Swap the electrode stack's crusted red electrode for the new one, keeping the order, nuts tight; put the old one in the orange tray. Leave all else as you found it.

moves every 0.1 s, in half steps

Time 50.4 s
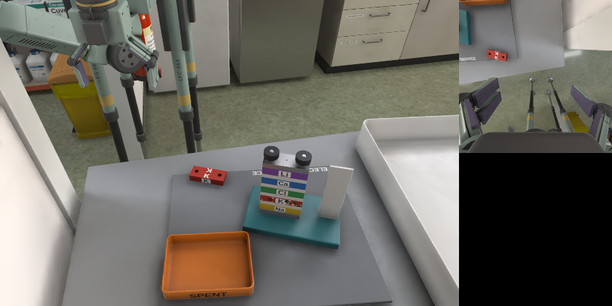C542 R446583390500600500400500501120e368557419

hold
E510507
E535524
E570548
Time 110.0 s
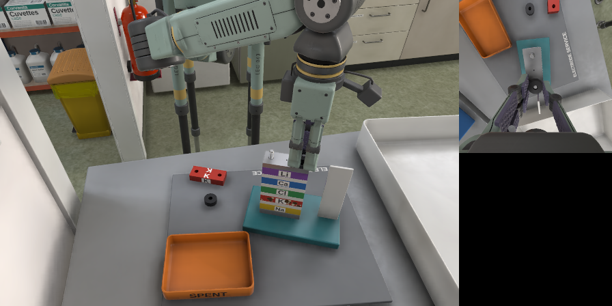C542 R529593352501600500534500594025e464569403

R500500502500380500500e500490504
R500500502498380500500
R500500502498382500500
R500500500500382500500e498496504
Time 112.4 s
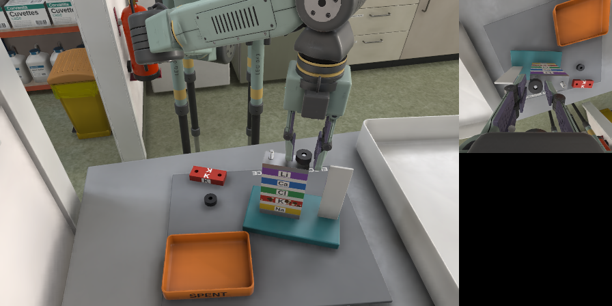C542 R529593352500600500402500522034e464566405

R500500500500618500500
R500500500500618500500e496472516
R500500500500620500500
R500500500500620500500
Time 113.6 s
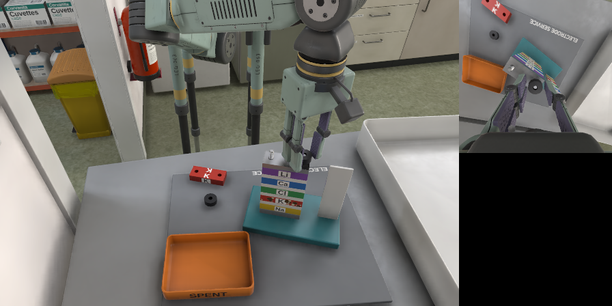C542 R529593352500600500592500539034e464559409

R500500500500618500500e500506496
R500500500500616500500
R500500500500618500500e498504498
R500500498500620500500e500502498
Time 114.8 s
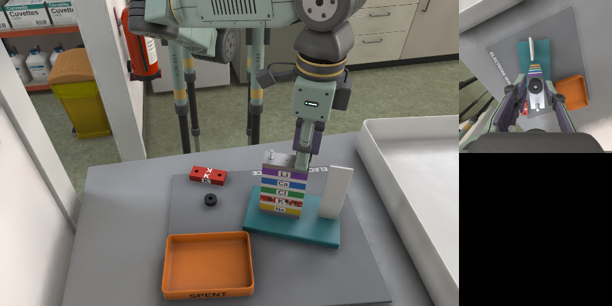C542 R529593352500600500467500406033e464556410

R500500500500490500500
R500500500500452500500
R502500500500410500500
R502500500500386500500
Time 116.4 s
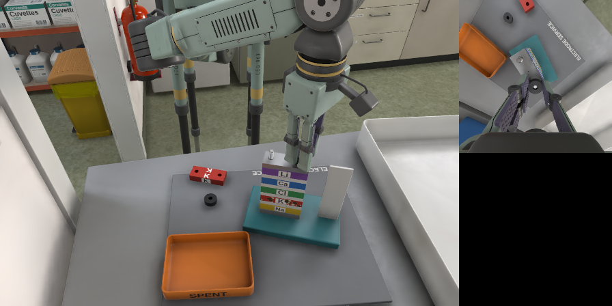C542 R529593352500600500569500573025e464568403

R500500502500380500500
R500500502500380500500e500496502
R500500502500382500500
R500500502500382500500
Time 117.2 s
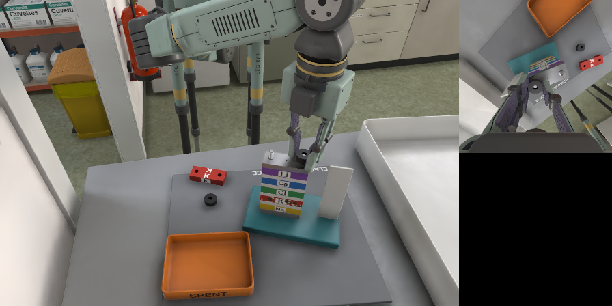C542 R529593352500600500414500552025e464568404

R500500500500382500500e500498502
R500500500500382500500
R500500500500380500500
R500500500500382500500
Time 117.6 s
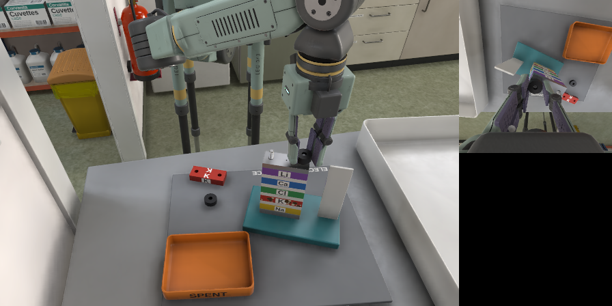C542 R529593352500600500404500472025e464569403

R500500500500388500500
R500500500500428500500
hold
R500500500500496500500
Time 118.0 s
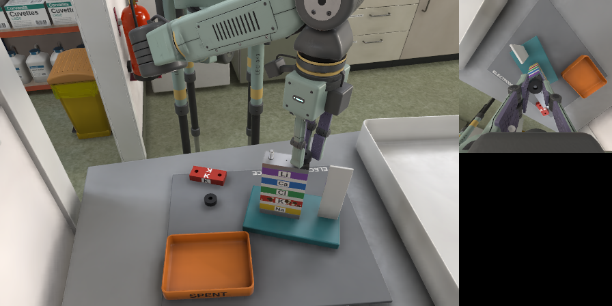C542 R529593352500600500431500427025e465571402

hold
R500500500500500500510
R500500500500500500509
R500500500500508500500
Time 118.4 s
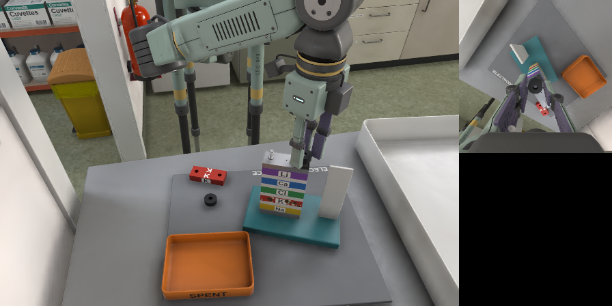C542 R529593352500600500431500427033e465571402

R500500500500548500500
R500500500500590500500
R500500500500612500500
R500500500500616498500
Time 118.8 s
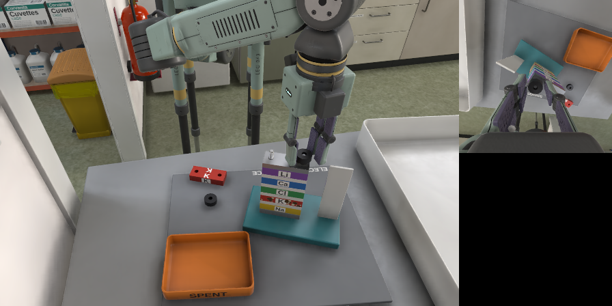C542 R529593352500600500405500470034e464569403

R500500500500618498500e495476511
R500500502500618500500
R500498502500616500500
R500500500500618500500
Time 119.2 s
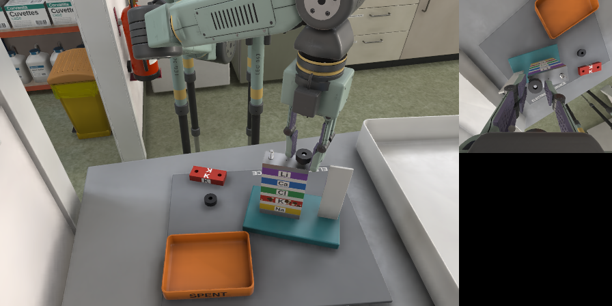C542 R529593352500600500419500559034e464565405

R500500500500616500500
R500500500500616500500
R500500500500616498500
R500500500500618498500
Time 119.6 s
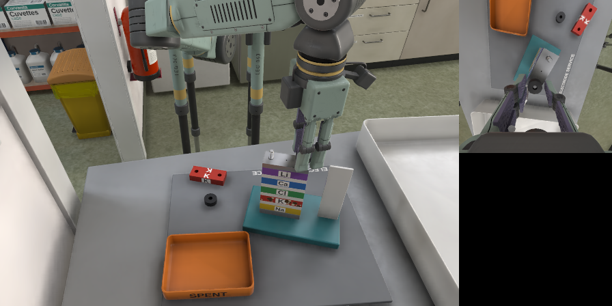C542 R529593352500600500489500599034e463561408

R502500500500618500500e501488506
R502500500500616500500e502496502
R500500500500618500500
R498500500500616500500e500500500
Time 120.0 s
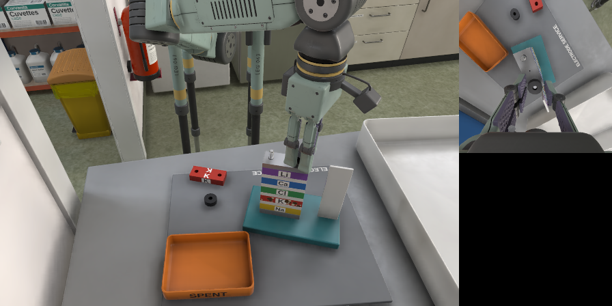C542 R529593352500600500566500575034e464558409

R500498500500616500500
R502500498500616500500e500506496
R500500500500616500500e500504496
R500502500500618500500
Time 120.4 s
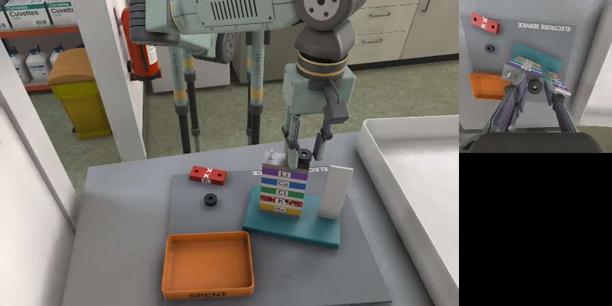C542 R529593352500600500600500502034e464559408

R500500500500618500500e500500500
R500498500500616500500
R500500500500618500500e498504498
R500500500500616500500e500504498
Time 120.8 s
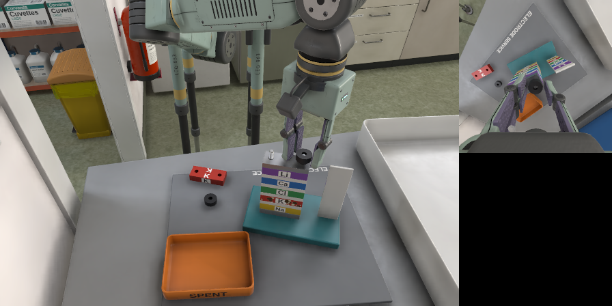C542 R529593352500600500569500428034e464558409

R500500500500614500500e500502500
R500500498500616500500e500504498
R500500500500616500500
R500502500500610500500
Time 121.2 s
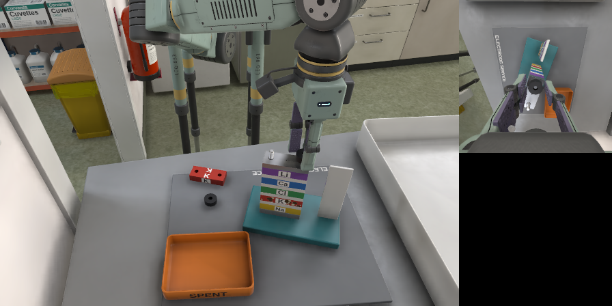C542 R529593352500600500505500400034e464559409

R498500500500572500500
R498498500500528500480
hold
R500500500500492500500
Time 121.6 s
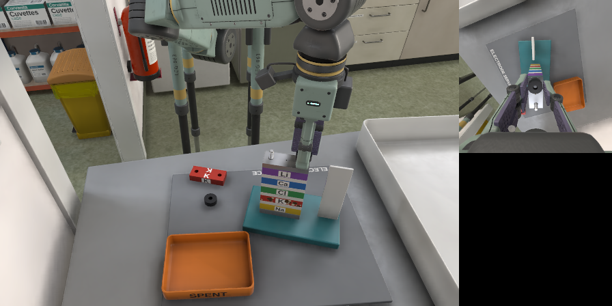C542 R529593352500600500473500404026e464556410

R502500500500452500500
R502500500500410500500
R502500500500388500500
R502500500500382500500
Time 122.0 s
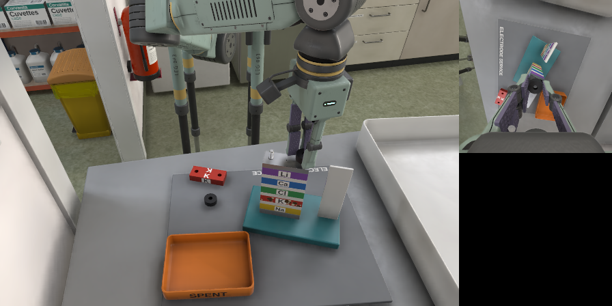C542 R529593352500600500534500406025e464559408

R502500502500382500500
R502500502500384500500
R502500502500386500500e502528484
R502500502500384500500
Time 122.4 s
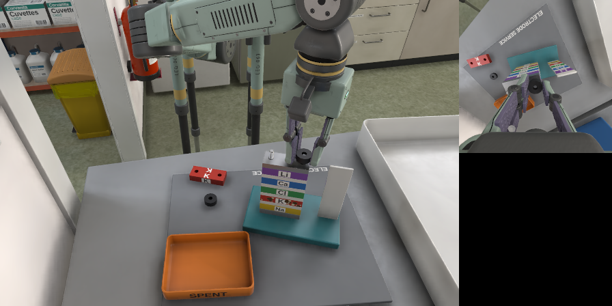C542 R529593352500600500592500460025e464564406

R502500502500386500500
R500500502500382500500
R500500502500382500500
R500500502500384500500
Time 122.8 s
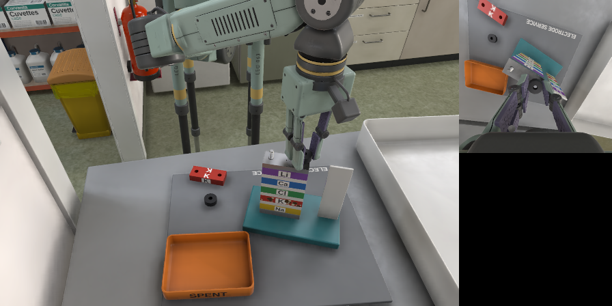C542 R529593352500600500591500541025e464568404

R500500502500386500500e500498500
R500500502500384500500
R500500502500384500500
R500500502500384500500e500498502
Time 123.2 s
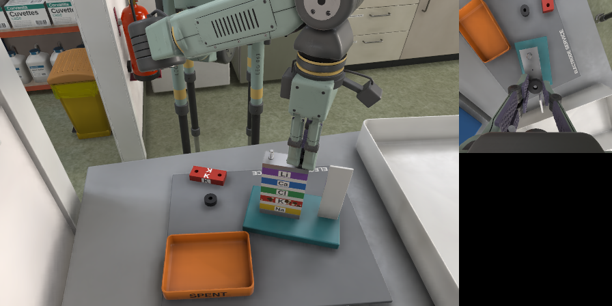C542 R529593352500600500542500591025e464569403

R500500502500384500500e497490506
R500500502500384500500
R500500502500384500500
R500500500500382500500e500498502
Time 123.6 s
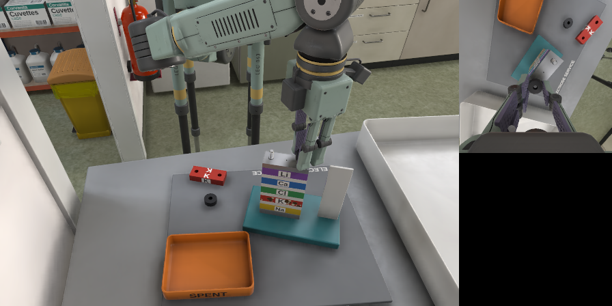C542 R529593352500600500452500588025e464569403

R500498500500384500500
R500498500498386500500
R500496500498382500500e500504498
R500494500500382500500e499488506
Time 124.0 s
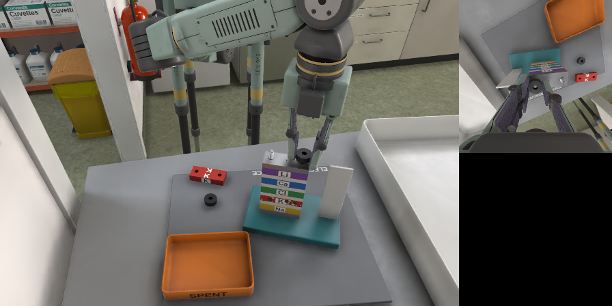C542 R529593352500600500403500525025e464569403

R500492500500382500500
R500492500500384500500
R500492500500384500500
R500498500500394500500
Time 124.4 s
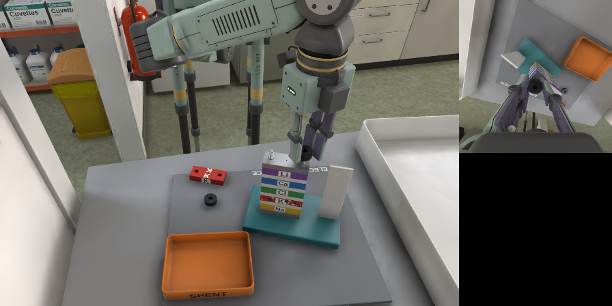C542 R529591352500600500411500454025e465569403

R500498500500432500500
R500498500500472500500
R500500500
R500502500500500500500
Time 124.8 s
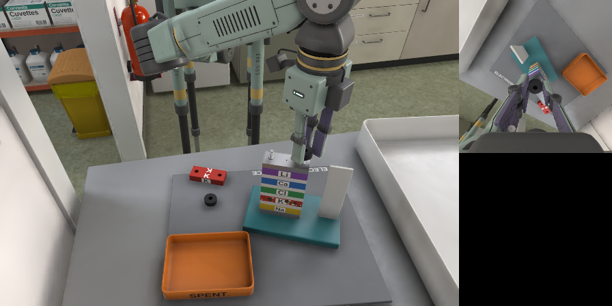C542 R529591352500600500429500430025e465570402

R500498500
R500486500
R498474500500502500500e507476509
R490472501500516500500e498470514
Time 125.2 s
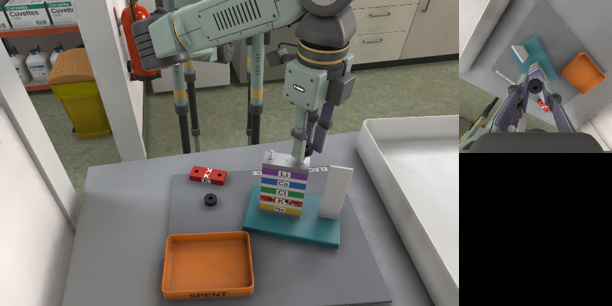C542 R529588352500600500428500431025e466568403

R474474501500532500500e486474516
R446486499500540500500
R419494500500542500500
R399500501500542500500
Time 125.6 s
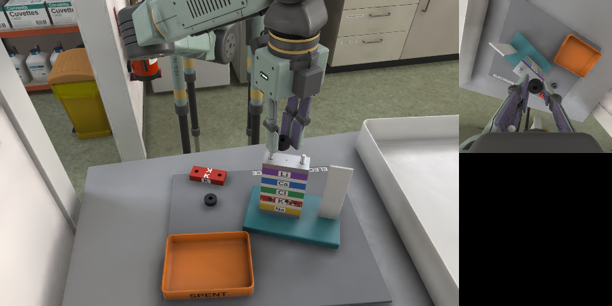C542 R516585352500600500411500454025e459565407

R387502502500542500500
R387512500502540500500
R389528500502542500500
R399552499502542500500
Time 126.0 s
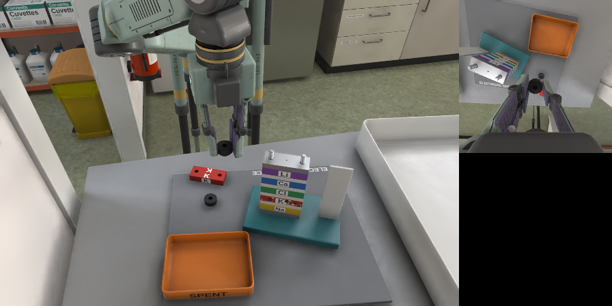C542 R496588352501600500402500478025e443567414

R415570501500540500500
R434590500500540502500e437524536
R448600499500540500500e447514538
R456606500500542500500
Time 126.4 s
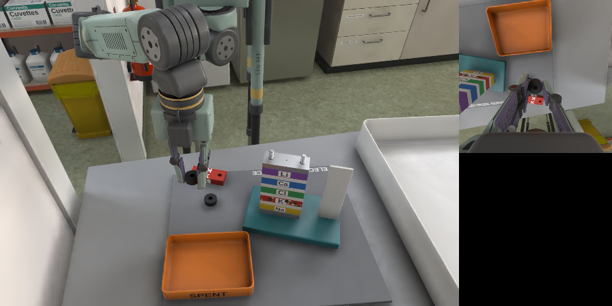C542 R481605352500600500400500507025e429572421

R460608501500542500500
R472602500500542500500
R486586500500540500500
R494562501500534500500
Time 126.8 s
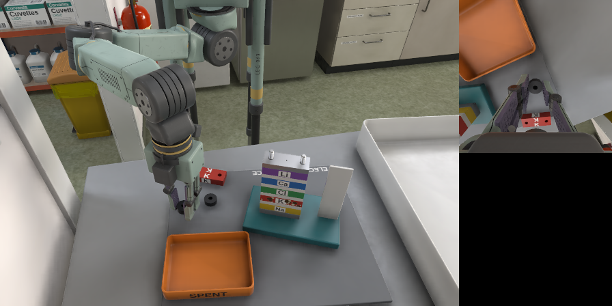C542 R475628353500600500408500539025e422580424

R498542500500526500500
R500524500500514500500
R502514500
hold
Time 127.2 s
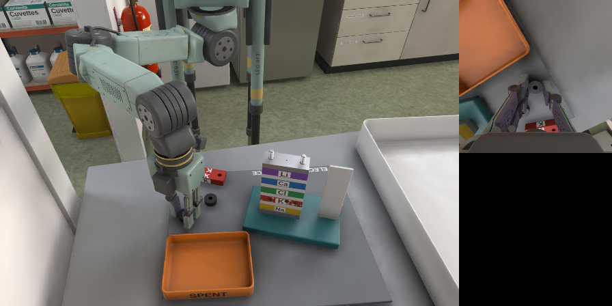C542 R475633353500600500412500548025e421582425

R500502500
hold
hold
R500500500500500500511
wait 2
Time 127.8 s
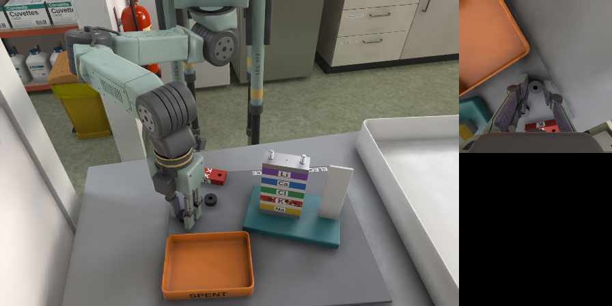C542 R475633353500600500412500547030e421582425

hold
hold
hold
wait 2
R500484500500516500508
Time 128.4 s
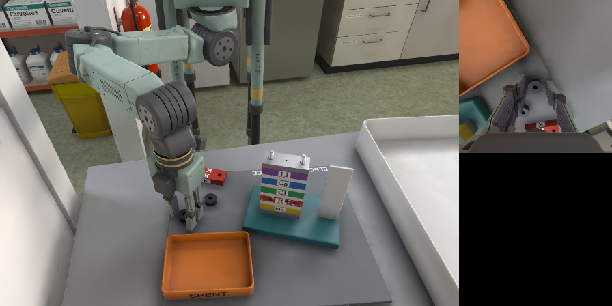C542 R475633353500600500412500547036e421582425

R500466500500532500500
R502442498500538500500
R508426499500538500500
R516416500500538500500
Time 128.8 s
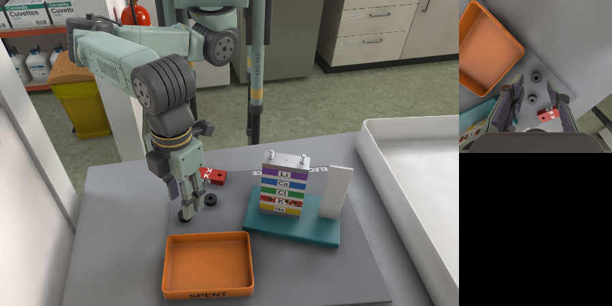C542 R475622353500600500426500567044e423576425

R524416501500538500500
R530414502500538500500
R536416502500538500500
R538420501500538500500
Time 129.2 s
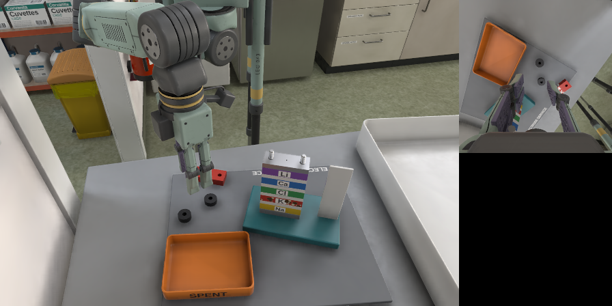C542 R482602353500600500450500587044e430566424

R542424501500538500500
R552432501500538500500
R564440502500538500500e553470480
R576458501500538500500e552486472
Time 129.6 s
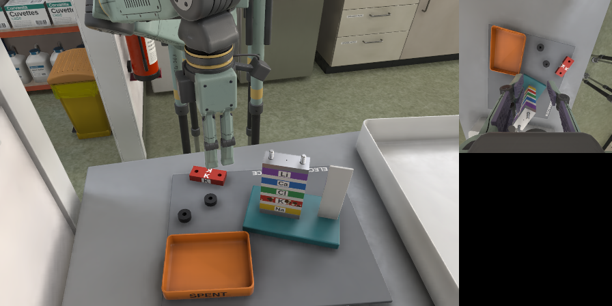C542 R494589353500600500475500597044e440558421

R582472502500538500500e554490472
R587486501500538500500
R588496503500538500500e554498472
R586504503500538500500e550508468
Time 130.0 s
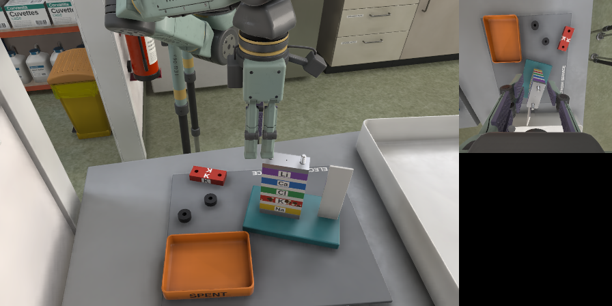C542 R512586354500600500502500600044e452556415

R576510502500536500500e546508473
R556524501498532498500e526508483
R536540501498524498500
R516560500500514500500
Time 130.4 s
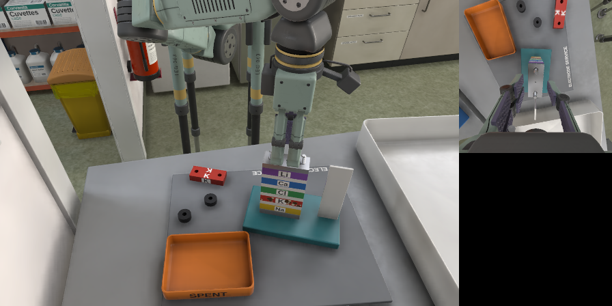C542 R522591354500600500521500598044e458558411

R506574501500506500500
R500580500
R498578500
R498564500
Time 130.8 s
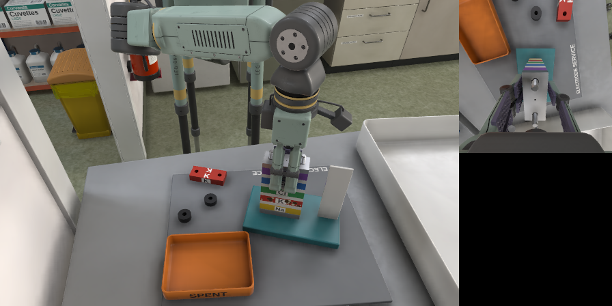C542 R522608354500600500524500597044e454564409

R500548500
R500532500
R500520500
R500510500
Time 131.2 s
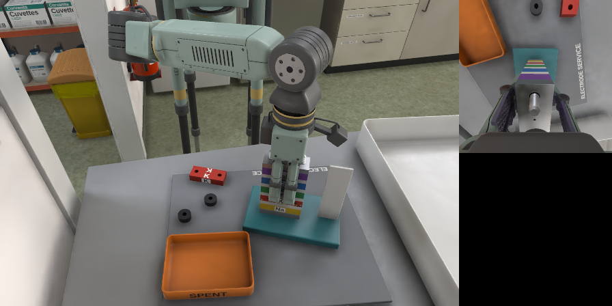C542 R523614354500600500524500597044e452567408

hold
hold
R500500500500500500476
hold
hold
